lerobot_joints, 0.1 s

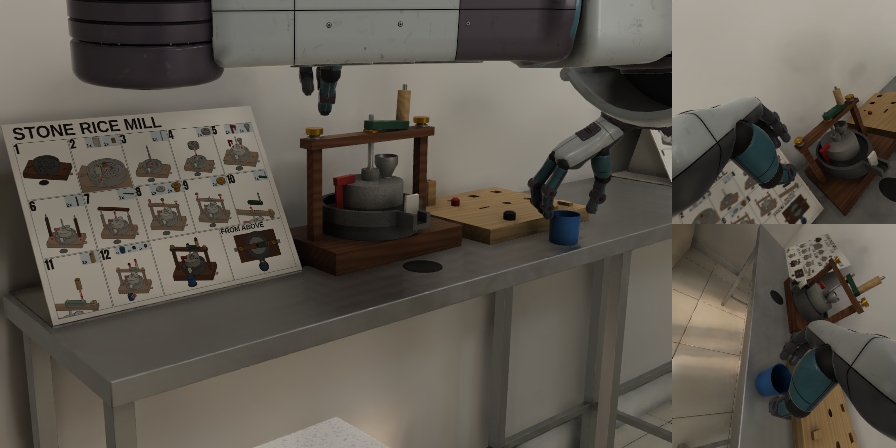R joints 86 87 -78 130 76 -37 -24, 540 -324 72, 22 -11 -97, 45 89 0, 72, tips 21 12 153, 34 104 154, 9 105 155. L joints 114 76 -81 137 50 -45 55, 634 190 305, 35 -24 -91, -84 36 -41, 40, tips 22 -28 153, 34 -89 155, 9 -88 154. Torso joints 429. Base. Camera -373 957 419, 76 -60 -25, -62 -78 0
{"right_j1.pos": 86.3, "right_j2.pos": 87.0, "right_j3.pos": -77.9, "right_j4.pos": 130.1, "right_j5.pos": 76.3, "right_j6.pos": -36.9, "right_j7.pos": -23.7, "right_grip.pos": 61, "right_thumb_x.pos": 21.0, "right_thumb_y.pos": 11.7, "right_thumb_z.pos": 153.2, "right_index_x.pos": 34.0, "right_index_y.pos": 104.2, "right_index_z.pos": 154.3, "right_middle_x.pos": 9.1, "right_middle_y.pos": 104.7, "right_middle_z.pos": 154.7, "left_j1.pos": 113.8, "left_j2.pos": 76.5, "left_j3.pos": -81.4, "left_j4.pos": 136.8, "left_j5.pos": 50.3, "left_j6.pos": -45.0, "left_j7.pos": 55.0, "left_grip.pos": 34, "left_thumb_x.pos": 21.5, "left_thumb_y.pos": -27.6, "left_thumb_z.pos": 152.9, "left_index_x.pos": 33.7, "left_index_y.pos": -88.6, "left_index_z.pos": 154.7, "left_middle_x.pos": 9.2, "left_middle_y.pos": -88.3, "left_middle_z.pos": 154.3, "t1.pos": 429.4, "forward.pos": 0.0, "left.pos": 0.0, "turn_left.pos": 0.0}

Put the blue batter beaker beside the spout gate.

{"right_j1.pos": 89.6, "right_j2.pos": 86.0, "right_j3.pos": -83.3, "right_j4.pos": 129.0, "right_j5.pos": 74.7, "right_j6.pos": -34.9, "right_j7.pos": -23.3, "right_grip.pos": 50, "right_thumb_x.pos": 21.0, "right_thumb_y.pos": 19.0, "right_thumb_z.pos": 153.2, "right_index_x.pos": 33.2, "right_index_y.pos": 98.7, "right_index_z.pos": 154.3, "right_middle_x.pos": 9.1, "right_middle_y.pos": 100.2, "right_middle_z.pos": 154.7, "left_j1.pos": 113.7, "left_j2.pos": 76.5, "left_j3.pos": -81.5, "left_j4.pos": 136.8, "left_j5.pos": 50.2, "left_j6.pos": -45.0, "left_j7.pos": 55.0, "left_grip.pos": 34, "left_thumb_x.pos": 21.7, "left_thumb_y.pos": -27.7, "left_thumb_z.pos": 152.9, "left_index_x.pos": 34.3, "left_index_y.pos": -89.4, "left_index_z.pos": 154.7, "left_middle_x.pos": 9.2, "left_middle_y.pos": -87.6, "left_middle_z.pos": 154.3, "t1.pos": 430.0, "forward.pos": -0.1, "left.pos": -0.1, "turn_left.pos": 0.0}
